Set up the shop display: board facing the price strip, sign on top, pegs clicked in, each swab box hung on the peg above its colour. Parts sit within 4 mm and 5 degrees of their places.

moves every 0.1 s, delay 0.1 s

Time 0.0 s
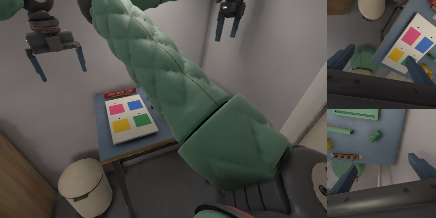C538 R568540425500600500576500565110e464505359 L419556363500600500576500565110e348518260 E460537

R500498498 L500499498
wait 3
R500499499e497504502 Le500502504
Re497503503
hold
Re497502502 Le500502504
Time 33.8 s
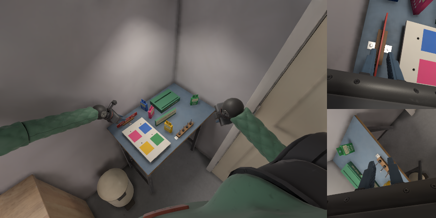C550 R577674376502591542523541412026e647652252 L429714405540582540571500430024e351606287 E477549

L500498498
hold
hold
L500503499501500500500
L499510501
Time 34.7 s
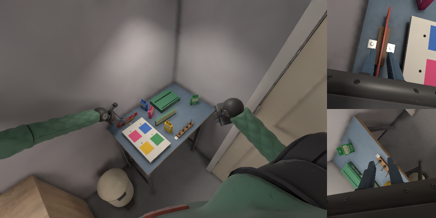C550 R577674376502591542523541412026e647652252 L429721405540582541571501429024e353610287 E477549

L500507498
hold
hold
L499498499500500500476
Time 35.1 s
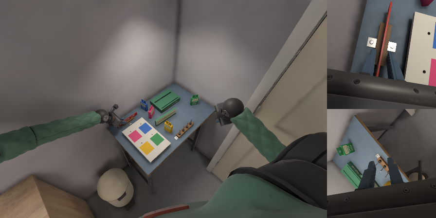C550 R577674376502591542523541412026e647652252 L429724405540582541571501430024e355612287 E477549

hold
hold
hold
hold
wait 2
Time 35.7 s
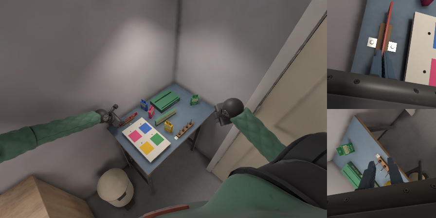C550 R577674376502591542523541412026e647652252 L429724405540582541571501430003e355612287 E477549

hold
L500498499
L500499499
Le505502504
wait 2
L500497499
L500490499
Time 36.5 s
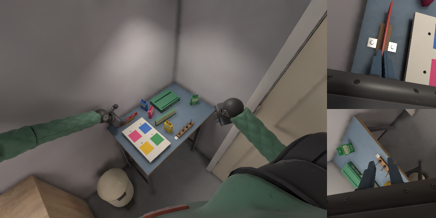C550 R577674376502591542523541412026e647652252 L429724405540582541571501430003e355612288 E477549

L500481498
L501475498
L504470499e495485504
L511465500e497482508
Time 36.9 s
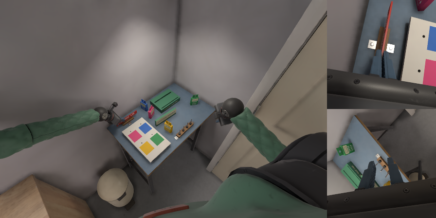C550 R577674376502591542523541412026e647652252 L429718405540582541571501430003e353608287 E477549

L519462501e500483510
L530462504e506485515
L539464506e512486520
L546469508500501500500
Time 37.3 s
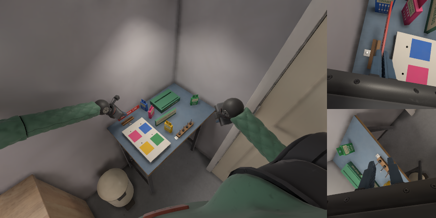C550 R577674376502591542523541412026e647652252 L437703407540582541571501430003e351600291 E477549

L548474509
L551480512e530501526
L551486513e534500528
L552490516500501499500e540503530
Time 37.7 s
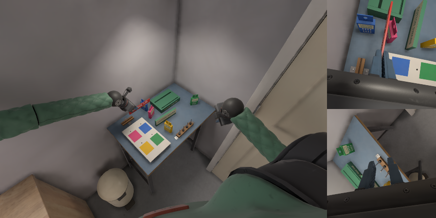C550 R577674376502591542523541412026e647652252 L457692412540582541570501429003e359597301 E477549

L552494518e544507529
L551499521e549510528
L550504523501501500500e554513527
L546509525e557514525
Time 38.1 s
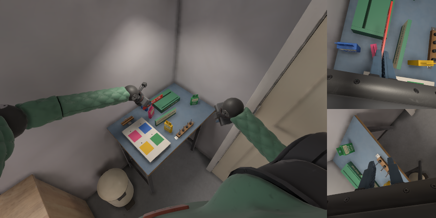C550 R576674376502591542523541412026e647652252 L480690420541582540570500428003e376598312 E477549

L544514527
L539520529500500500500
L534526530
L525531528
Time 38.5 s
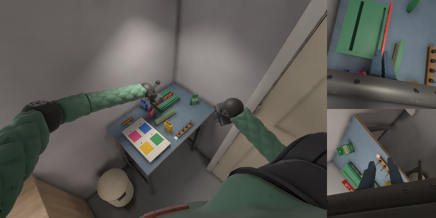C550 R576674376502591542523541412026e646652252 L499697433542582539569500427003e399605321 E477549

R499498498 L518532525501501500500
L508528515
L502520506e539514499
L498510501
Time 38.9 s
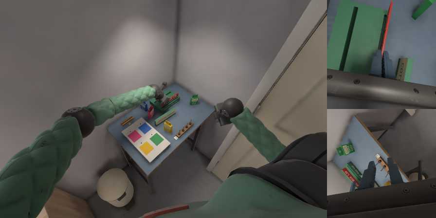C550 R575674375502591542523541411026e646652252 L507710443542582538568500426003e422615322 E477549

hold
hold
hold
L499496497498500502500
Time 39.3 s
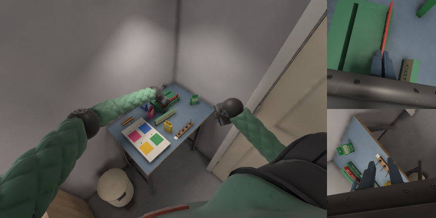C550 R575674375502591542523541412026e646652252 L507714444542582539568500427003e425616322 E477549

L498495496497499503500
L498497496
L499501497
L501502499
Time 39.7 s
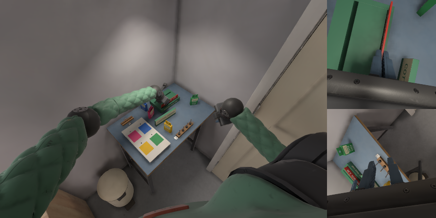C550 R576674375502591542523541412026e646652252 L507713444539584537568500427003e425615323 E477549

L503501501
L501502500501500499500
L500503498502500498500
L498504497502500498500
